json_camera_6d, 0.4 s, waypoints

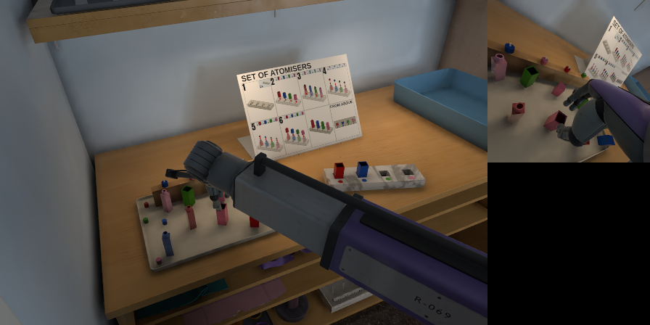R -59 96 887, 5 82 58, 21 -57 79, 36, tips 15 22 122, 24 73 123, 6 73 123, -9 31 78, -18 33 70. Base. Camera 1466, -5 -82 -57
{"arm": {"position": [-0.059, 0.096, 0.887], "rotation": [-0.976, -0.081, 0.201, 0.211, -0.572, 0.792], "gripper": 0.036, "thumb": [0.015, 0.022, 0.122], "index": [0.024, 0.073, 0.123], "middle": [0.006, 0.073, 0.123], "ring": [-0.009, 0.031, 0.078], "little": [-0.018, 0.033, 0.070]}, "base": [0.000, 0.000, 0.000]}

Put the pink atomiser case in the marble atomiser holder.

{"arm": {"position": [-0.056, 0.118, 0.902], "rotation": [-0.974, -0.082, 0.211, 0.220, -0.566, 0.795], "gripper": 0.036, "thumb": [0.015, 0.022, 0.122], "index": [0.024, 0.073, 0.123], "middle": [0.006, 0.073, 0.123], "ring": [-0.009, 0.031, 0.077], "little": [-0.018, 0.033, 0.070]}, "base": [0.000, 0.000, 0.000]}
